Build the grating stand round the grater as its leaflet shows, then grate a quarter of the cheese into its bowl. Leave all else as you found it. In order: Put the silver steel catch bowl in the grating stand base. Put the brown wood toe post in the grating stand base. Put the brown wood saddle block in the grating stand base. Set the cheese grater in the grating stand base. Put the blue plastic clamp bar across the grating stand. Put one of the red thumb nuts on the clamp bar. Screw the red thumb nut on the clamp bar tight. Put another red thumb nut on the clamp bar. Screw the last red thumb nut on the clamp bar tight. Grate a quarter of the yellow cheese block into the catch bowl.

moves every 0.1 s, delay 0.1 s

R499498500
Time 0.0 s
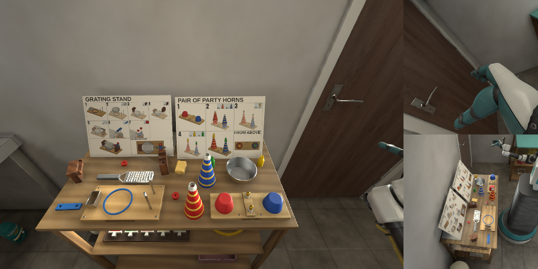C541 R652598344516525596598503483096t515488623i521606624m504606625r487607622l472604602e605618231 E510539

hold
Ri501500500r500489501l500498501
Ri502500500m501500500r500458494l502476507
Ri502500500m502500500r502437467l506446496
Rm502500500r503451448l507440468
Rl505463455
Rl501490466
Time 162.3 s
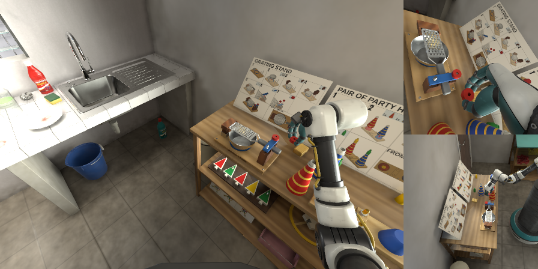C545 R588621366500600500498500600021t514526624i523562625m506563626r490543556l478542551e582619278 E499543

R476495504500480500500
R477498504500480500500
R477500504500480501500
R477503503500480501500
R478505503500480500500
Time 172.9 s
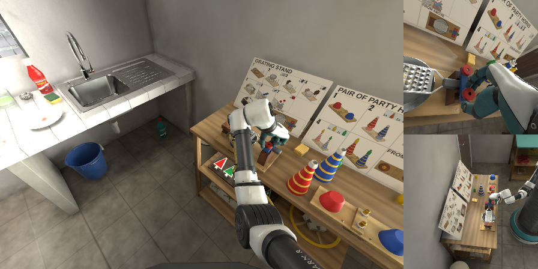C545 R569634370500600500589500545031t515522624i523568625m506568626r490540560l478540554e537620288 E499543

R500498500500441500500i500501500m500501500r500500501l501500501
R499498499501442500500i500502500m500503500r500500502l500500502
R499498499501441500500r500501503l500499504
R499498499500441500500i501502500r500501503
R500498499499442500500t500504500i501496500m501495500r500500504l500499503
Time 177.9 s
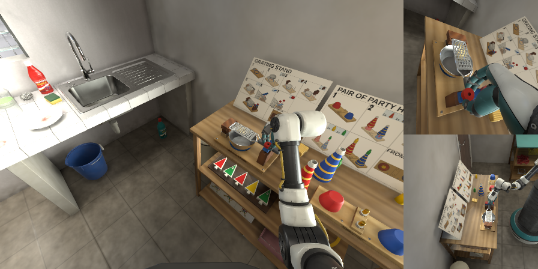C545 R569634370500600500495500600021t514527624i523563625m506564625r490540561l479540555e560626279 E499543

R498498500499560499500
R498498500499559499500r500501498l500501498
R498498500499559499500
R498498500500559499500t503516496i499493498m500493497
R497498500500559499500t501505499i500498499m500498499l500500501
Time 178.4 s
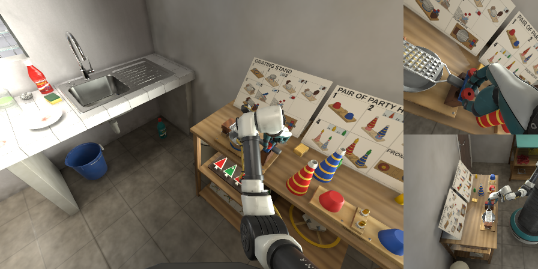C545 R570634370499600500582500558021t515527624i523563625m506564625r490541558l479540552e539622286 E499543

R498497500500552499500t500499500i500501500m500501500r500499501l500499501
R498497500499515500500t501497500i500503500m500503500
R498498499499474500500t501495500i500505500m500504500
R498499497500449500500t501495500i500506500m500504500r500500502l500500502
R499497497500443499500t500498500r500501505
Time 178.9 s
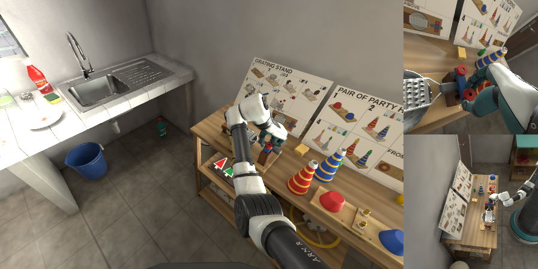C545 R569634370499600500598501518028t515524624i524567625m506568626r491540558l478540553e536616292 E499543

R500497499500442499500m501501500l500500504
R500498500500441500500r500500504
R500499500500442500500l500500503
R499498499500442500500r499500502
R499498499500442500500
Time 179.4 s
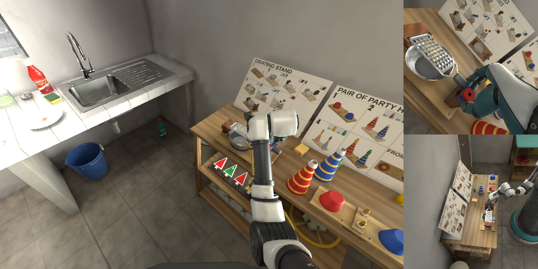C545 R569634370500600500539500592034t515522624i524571625m506571626r491540564l478539558e548626281 E499543

R499498498500441501500t500505500i500495500m500494500r500500501l501500501
R499498499500441501500r500500501
R500498499499441501500t500505500i500495500m500494500
R500498500499442501500t499500500i500495500m500494500
R500497500500449501500i500495500m500499500
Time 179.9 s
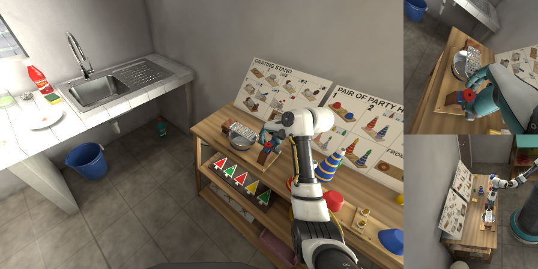C545 R569634370501600500444501583026t516525625i524566625m507565626r490540566l479539559e571621283 E499543

R499497499500486501500t500505499i500498500m500498499
R499498498500528501500t501514497i499496499m500496498r500500498l500500499
R499498497500553500500t502521494i499493497m499492496r500500497l500500497
R499498498500559500500t503517495i499494497m499493497
R498498499500560500500t505517495i499492497m500492496r500500497l501501498
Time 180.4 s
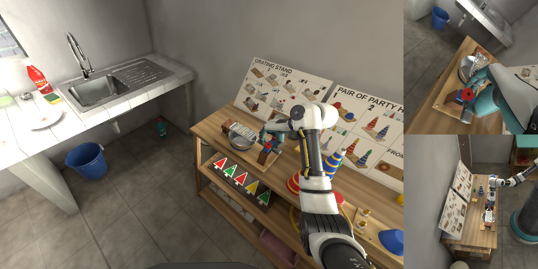C545 R569634370500600500439500579022t513527624i524564626m506563625r490540564l479540558e573620282 E499543

R497498500501559500500t505518495i498490497m500491496r500500497l501501498
R497497500501559500500t506519495l501501498
R497497499500559500500r500500497l500500498
R497497500499559499500l500500498
R497498500499559499500r500501497l500500498
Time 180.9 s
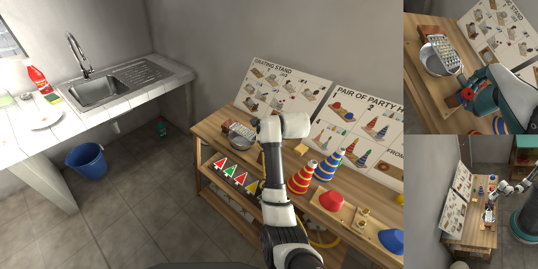C545 R569634370499600500535500594021t513528624i524565625m506562625r490540560l479541554e549627280 E499543

R497497500500559499500
R497497500500559499500t505515496i499492498m500493498l500500499
R497497501500560499500t502505499i500497499m500498499r500499501
R497497501500555499500t500499500i500501500m500501500l500500501
R497497501500536499500t500497500i500503500m500503500
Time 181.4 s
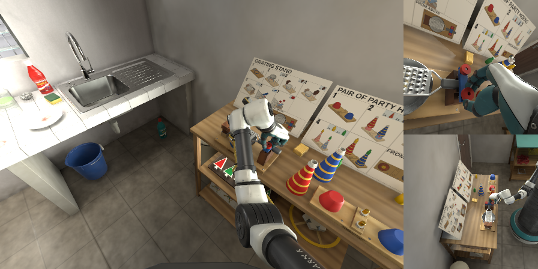C545 R569634370499600500598501521021t512528624i524565625m506563625r490541558l478541552e536617292 E499543

R498497500500516499500t501495500i500505500m500503499
Rt502495500i500505500m500504499r500500502l501499502
Rt502497500i500503500m500504499l501499504
Rt502500500m500503500r500501504l500499504
R499498499500488500500r500500504l500499504
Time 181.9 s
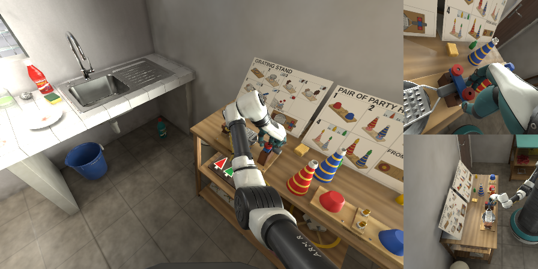C545 R569634370501600500599499489033t514522624i524571625m506570625r490540560l479540555e536611297 E499543

R499499499500467501500m500500501r500500504l500500502
R499499499500450500500l500500502
R500498498500443500500r500500502
R500497498500442499500
R500498499500442499500
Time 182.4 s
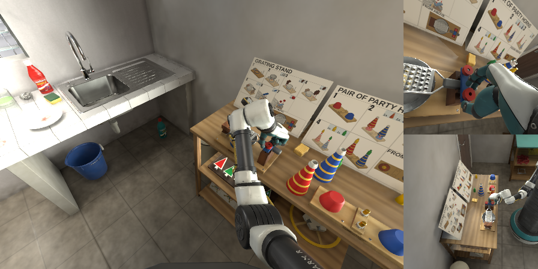C545 R569634370499600500589501545033t515523624i524571625m506571625r490540565l478539559e537620288 E499543

R499498500500443500500
R499498499500442500500
R499498499500442500500
R499498499500442500500
R499498499500442501500t500504500i500495500m500495500
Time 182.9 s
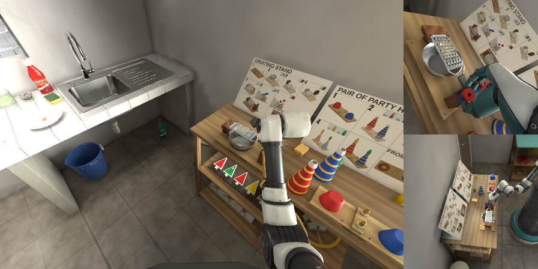C545 R569634370501600500511500599033t515523624i524571625m506571625r490540566l478539560e555627280 E499543

R500498499500442501500
R500498499499443501500t500501500i500495500m500495500
R500497499499442501500t500498500i500495500m500495500
R499497499500466502500i500495500m500495500
R500498499500509501500i500495500m500494500
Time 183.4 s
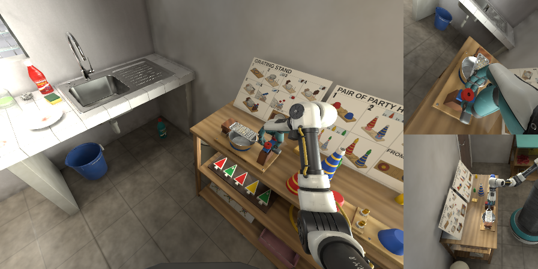C545 R569634371502600500423501563026t515524624i524565625m506565626r490540566l478539560e574616287 E499543

R500498498500543500500i499500500m500494500
R499498497500555500500t500502500i499498499m500499499
R499498498500558501500t500509498i499495498m500496497r500500499l501500499
R500499499500558500500t501517496i499491497m500491495r500500497l501500497
R500499500500558499500t502519495i499489497m499487495
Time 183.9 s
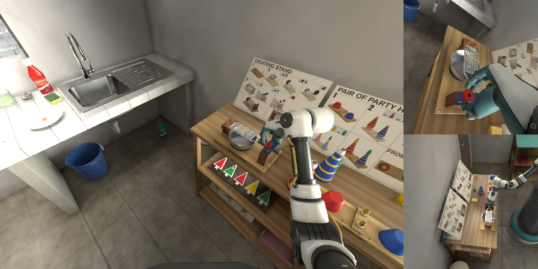C545 R569634370500600500468500595023t515525624i523562625m506564626r490540566l479539559e567624280 E499543

R500498499500558499500r500500497l501500497
R500498499499559499500r500500497l501500497
R499499498499559499500r500500497
R499499498499558499500t501518495r500500497l500500498
R498499498499558499500r500500497l500500498
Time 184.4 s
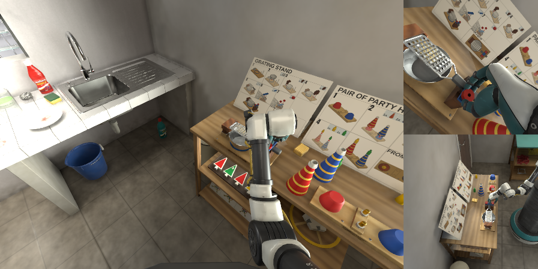C545 R569634370499600501562500578020t516526624i524560625m506563626r491540561l480539555e543625282 E499543

R498499498499558500500t500509498i499495499m500494498r500500499l500500499
R497499498499558500500t500499500i500499500m500499500r500500502l500500501
R497498498499535499500t500498500i500502500m500502500r500500502
R497499498499493499500t500496500i500504500m500503500
R497499498499458500500t500494500i500509499m500508498r500500502l500500502
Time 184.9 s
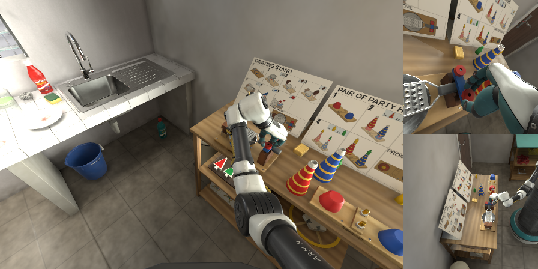C545 R570634370500600501600500501023t515525624i525562626m506565627r491539560l479539554e536613295 E499543

R498498498499444500500t500497500i499510499r500500503l500500503
R500497499500443500500t500500501r499501504l500500504
R500499499500443500500t500502500i499502500m501500500l500500502
R500499500500442500500m500498500r500500502l500500502
R499498500500442500500i500498501r500500501
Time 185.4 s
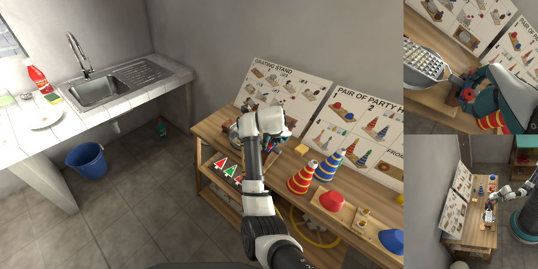C545 R569634370500600500565500576036t515522624i524573625m506573625r490540565l479539558e542625283 E499543

R499497500500442500500m500499500r500500501
R499498498500442500500i500499500
R499498498500442500500t500503500i500494500m500495500
R500498499500442501500
R500498499499442501500t500503500i500495500m500495500
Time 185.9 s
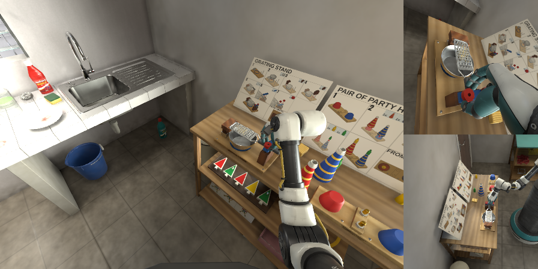C545 R569634370502600500472500596031t515523624i524569625m506570625r490540566l478539559e565625280 E499543

R500498499499442501500t499498500i500494500m500495500
R499497500500467502500i500494500m500495500
R500497500500508502500i500494500m500495500
R500498498500542501500i500499499m500495500
R500498497500556500500t500502500i499497499m500499500
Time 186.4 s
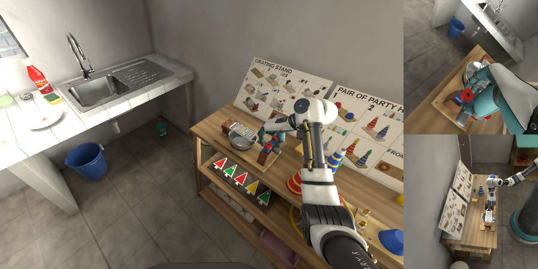C545 R569634370500600500421500562025t515522624i524562626m506562626r490540566l478539559e575616286 E499543

R500498498500558500500t501509499i499493498m500496498r500500499l501500499
R500499499499559500500t501517496i498490497m499491495r500500497l501500497
R500499499499558499500t502519495i498488496m499488494
R500499499499558499500r500500497l501500497
R499499498499559499500r500500497l501500498
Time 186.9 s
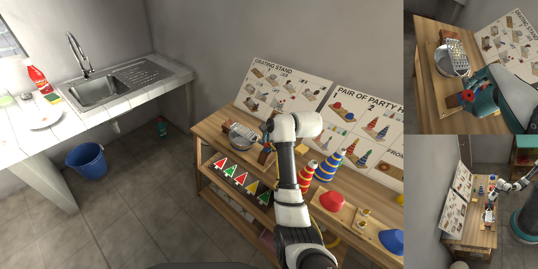C545 R569634370499600500507500600021t515526624i524560626m506563626r490540563l479539557e557627279 E499543

R499499498499559499500l500500498
R498499498499558499500t501517495r500500497l500500498
R498499498499558499500
R498499498499558499500t501509498i499494498m500494498r500500499
R497499498499559500500t501500500i500499500m500499500r500500502l500500501
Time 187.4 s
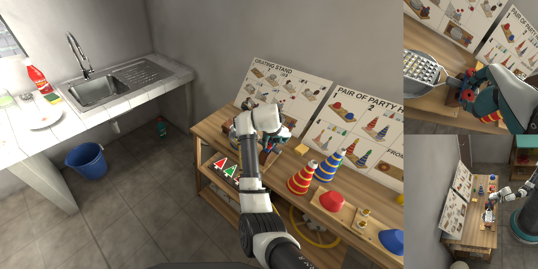C545 R570634370499600501587500549020t515526624i524560626m506563626r490540559l479539554e538621286 E499543

R497498498499546500500t500498500i500502500m500502500r500500502
R497498498499525500500t500496500i500504500m500504500
Rt500494500i500510499m500506499r500500501l500500502
R498498498499501500500t500497500i500510499m500506499r500500502
Rt500501500i499507499m500503499r500501504l500500503
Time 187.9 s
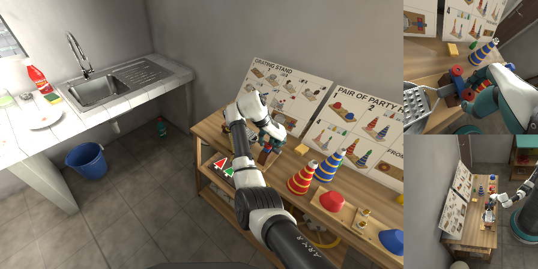C545 R569634370500600501599500489030t515522624i525566626m506569626r491540561l479539555e536611296 E499543

Ri499501500
R499499500500497500500m500499500r500500502
R499499500500478500500r499500501l500500502
R499499499500457500500i500499500
R499498498500446500500r500500501
